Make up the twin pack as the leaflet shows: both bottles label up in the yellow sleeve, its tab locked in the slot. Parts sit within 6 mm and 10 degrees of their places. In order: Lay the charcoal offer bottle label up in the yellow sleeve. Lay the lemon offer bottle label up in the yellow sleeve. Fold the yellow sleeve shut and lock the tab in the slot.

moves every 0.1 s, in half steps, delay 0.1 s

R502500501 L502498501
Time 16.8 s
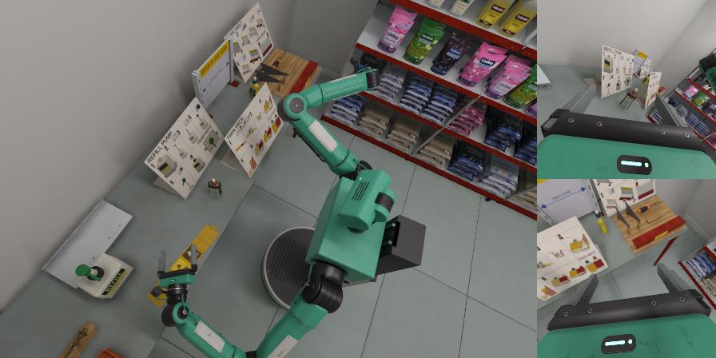C563 R598734497457573553574495567110e540698428 L438755302486508599592465515110e513795200

B501498501
B503492502
R504500501 B507484504
B511476506
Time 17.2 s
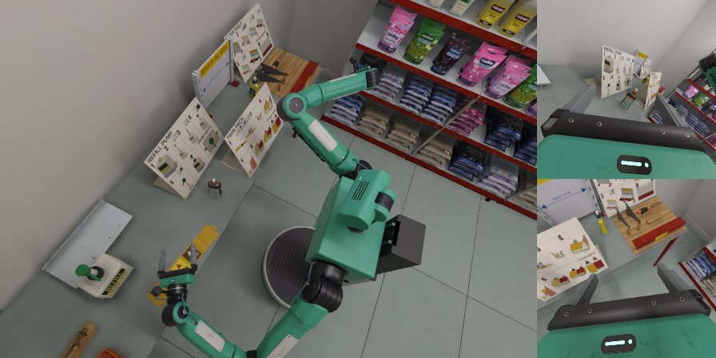C563 R597733500457573553574495567110e539698431 L438755303486507599592465516110e514795203

L504496507 B514469508
B517462510
B520455512
B522449513
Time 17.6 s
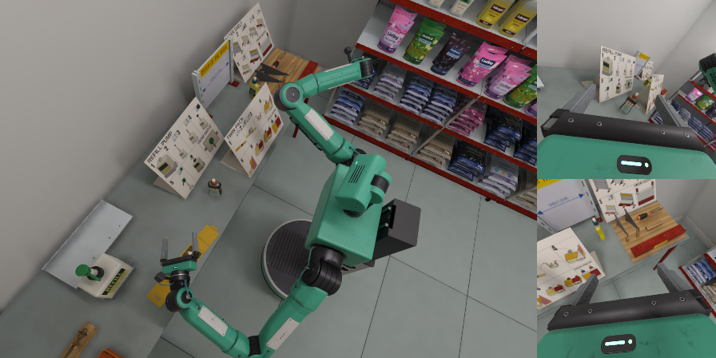C563 R591733517455573551572495570110e535698446 L438755316483507598592465519110e516795218

B524445514
B527441515
B528438516
B529435517
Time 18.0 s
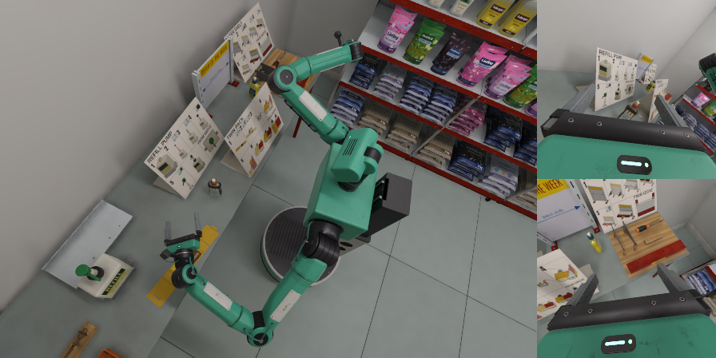C563 R581734543453573549569495573110e528698469 L437755336479508597591465523110e519795241

B530434517
B530434517
B529435517
B528436517
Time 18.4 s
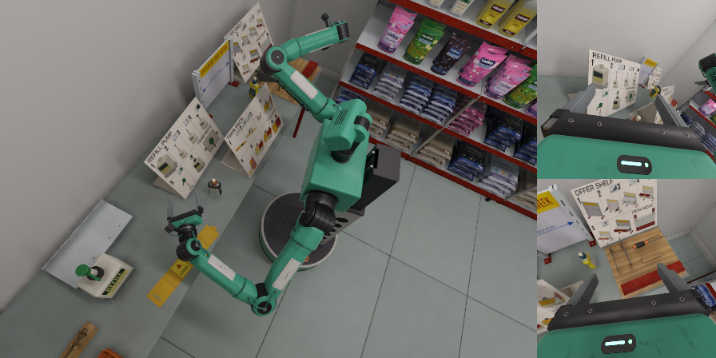C563 R568734572451574547565495576110e519698496 L435755358474508596590465527110e522795267

B527439516
B526443515
B524448514
B521452512
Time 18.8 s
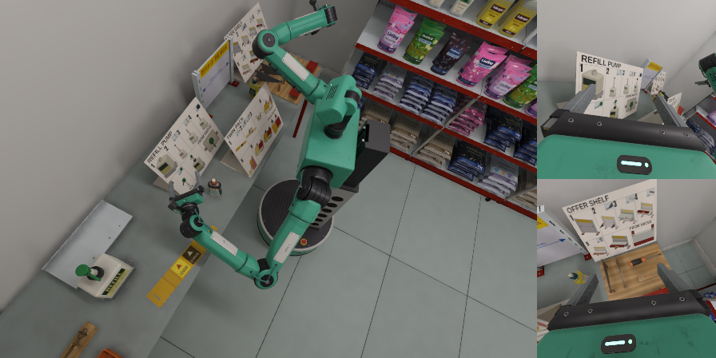C563 R555734597449574544561495579110e510698518 L432755377469508595588465531110e523795290

B518458510
B515465509
B512473507
B509481505
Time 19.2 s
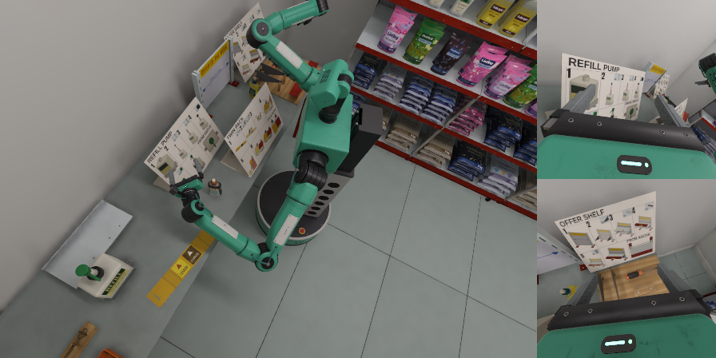C563 R547734613447574543559495581110e504698533 L430754389467508594587465534110e524795304

B505489503
hold
hold
hold
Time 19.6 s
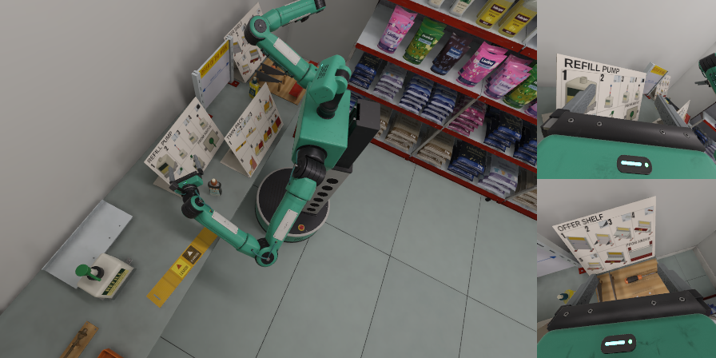C563 R546734615447573543559495581110e503698535 L430754391466508594587465534110e524795307

hold
hold
hold
hold
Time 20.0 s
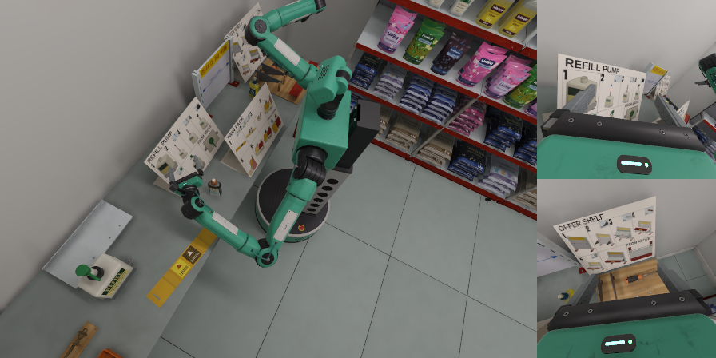C563 R545734615447574543559495581110e503698535 L429755391466508594587465534110e524795307

hold
R522496487496512501485e504482485 L508504494495504503485
R542494476492524500500e510466472 L516514486488510507500
R552492468492528500500e507474473 L535538464480516511500
R555492465489528501500e500492485 L550562445475522516500
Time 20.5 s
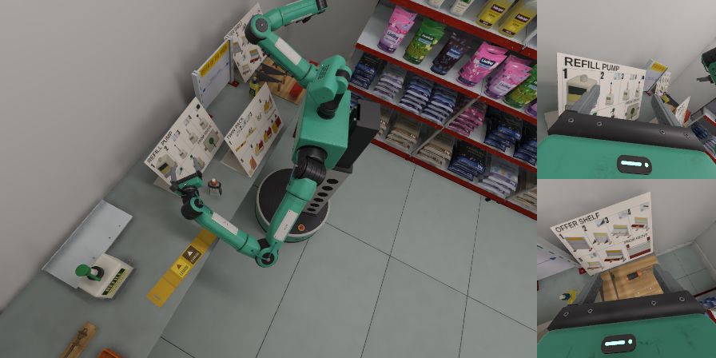C563 R551733612452575545567498574095e504693531 L432757389471512595590470532095e526794305

R563490457487536501500 L561578434474528518500
R575486446485544500500 L568586433474530518500
R580480433485552500500 L571596436474530518500
R582476425485556502500 L571600445475532516500
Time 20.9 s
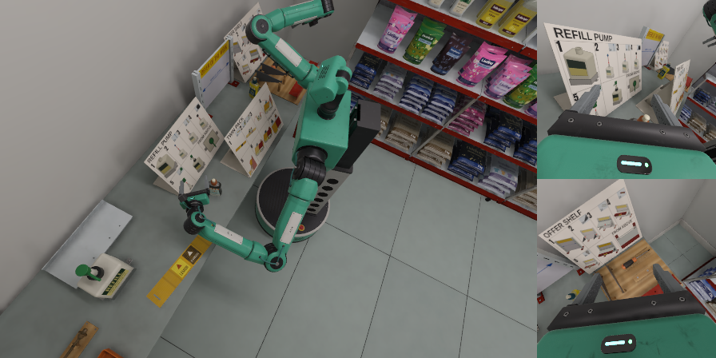C563 R564730601465579550585505552095e504693529 L444774375487526596598486517095e537795300

R578476418485558502500 L564600463477532515500
R575476415485558502500 L552594483479530515500
R568476411483558502500 L534570503485522510500
R560478408483558502500 L519542515490512506500
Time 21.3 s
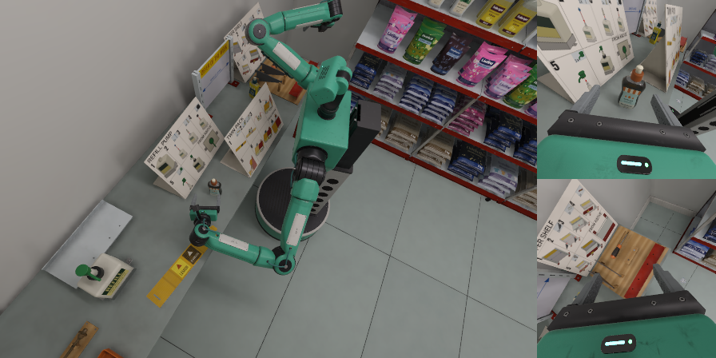C563 R580725583485584552599510512095e502694527 L456794368503540592600499497095e543796300

R553480404484558500500 L508518515
R546482400484558500500e487530509
R536484398483558502500e489532518
R528486398483558502500e490534522
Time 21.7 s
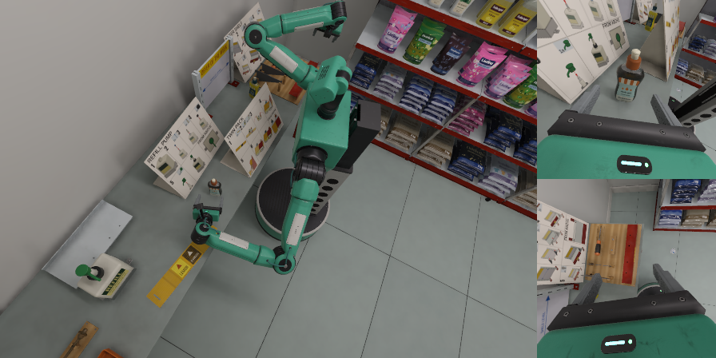C563 R590721562505589545595510470095e500699529 L458798370505542590600500494095e543797300

R518490397481556501500e489536524
R507492398481556503500
R495494397479558502500
R486496399478558504500
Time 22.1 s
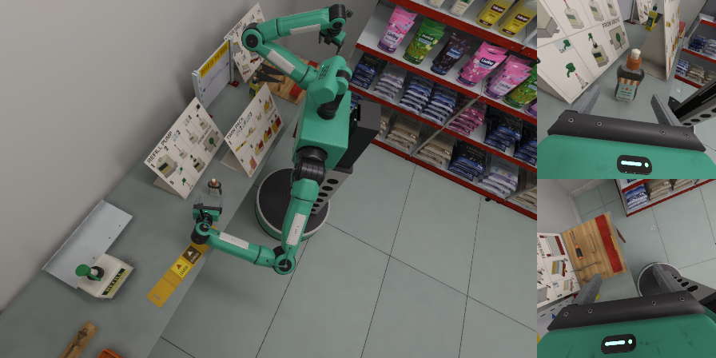C563 R592719541519594528574505433095e499705533 L458798370505542590600500494095e543797300

R472498403478558504500
R461500409479556507500e496546536
R449504414481556509500
R439506419483556510500
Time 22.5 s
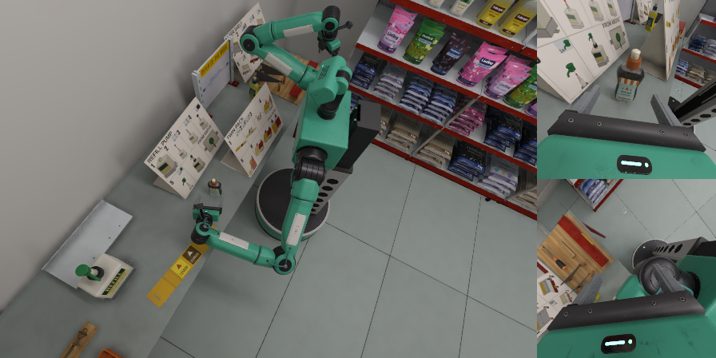C563 R585719520522597506541496409095e498714540 L458798370505542590600500494095e543797300

R437506435485550508500e499550533
R437506450489542509500e508544546
R439506459491538510500e539532593
R439506467495536509500e577518643
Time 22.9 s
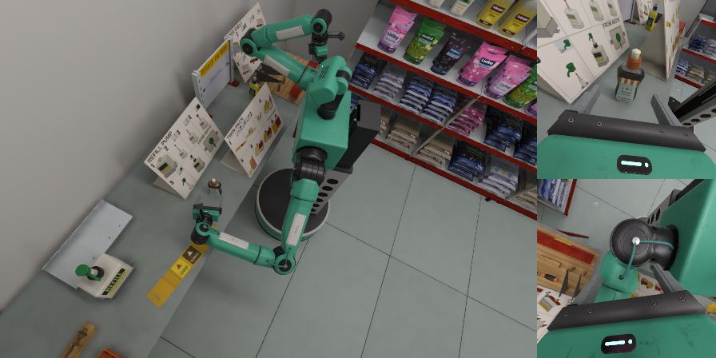C563 R572720507516598491509490401095e501722551 L458798370505542590600500494095e543797300

R439508479498534508500e595506640
R440508484498532508500e579504600
R429510481502536507500e564500571
R406516481507546506500e570492564
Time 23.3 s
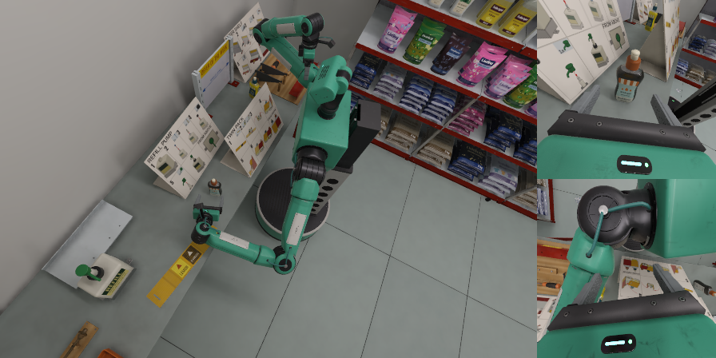C563 R559722501509599488484489402095e517722573 L458798370505543590600500494095e543797300

R389524489512554508500e564486555
R388530501515556506500e556482540
R390536510520556503500e542478528
R393542519522558502500e534478520
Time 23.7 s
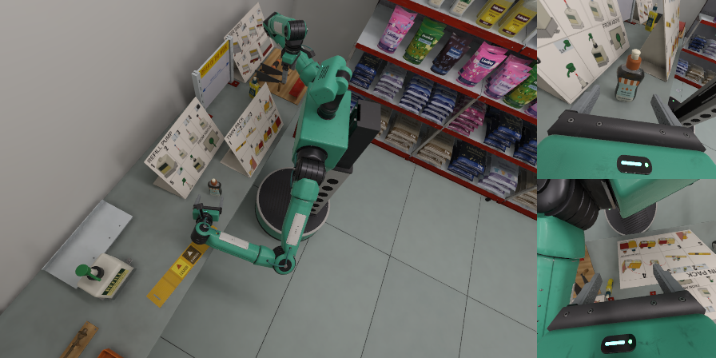C563 R536727499503600496449498414095e529718582 L458798370505542590600500494095e543797300

R400546527522556502500e525482513
R410552536524554502500e520484510
R416556543526554503500e515482504
R425560548526554503500e512486503
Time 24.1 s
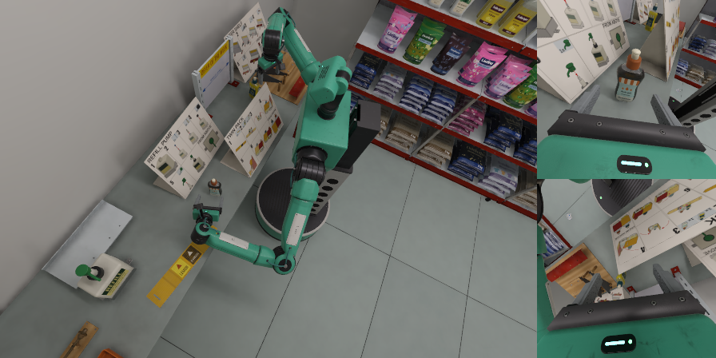C563 R515738505505599513420511442095e533714583 L458798370505542590600500494095e543797300

R432566552527552501500e512480501
R441570559529552502500e515468498
R448572563531552502500e513458491
R458574565532552504500e508456486
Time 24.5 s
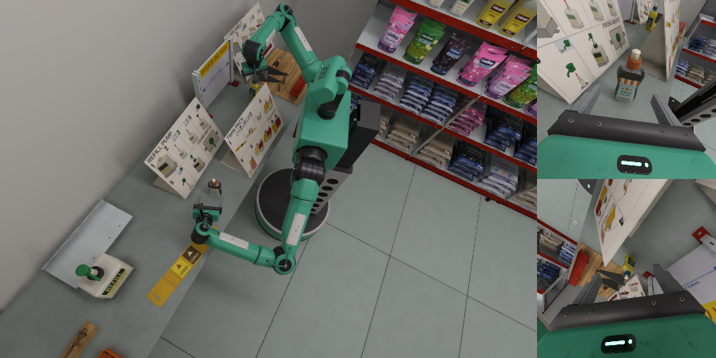C563 R501752515513595529404519479095e535708583 L458798370505542590600500494095e543797300

R465578569532552504500e501456480
R473582569532550504500e492466477
R483584570532548504500e482494483
R492584568533546507500e475518491
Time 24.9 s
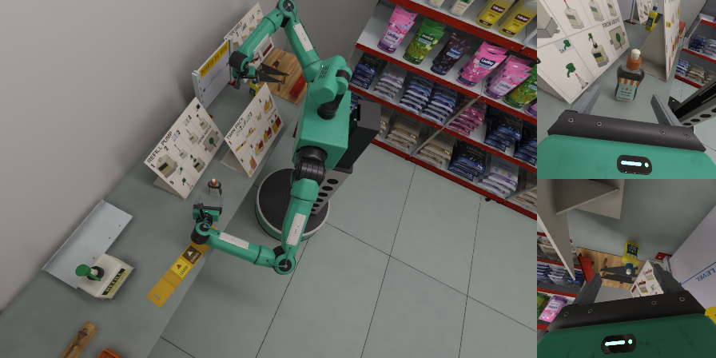C563 R494769529524587544404517520095e534702579 L458798370505542590600500494095e543797300

R500578560531540506500
R506564547525532507500
R511554536519526505500
R513548530517522505500
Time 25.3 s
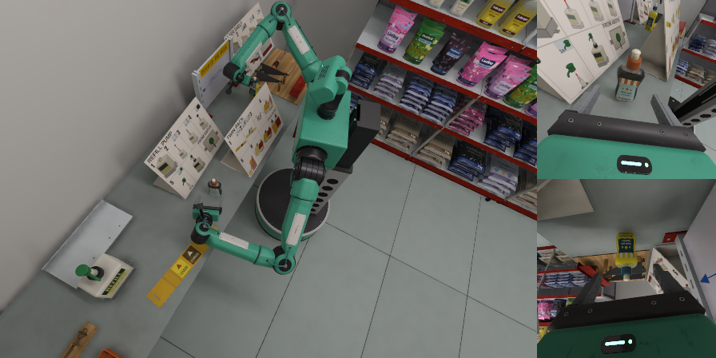C563 R494785541534578552413506548095e530707579 L458798370505542590600500494095e543797300

R512540526515518504500
R507522514510510503500
hold
R504498501
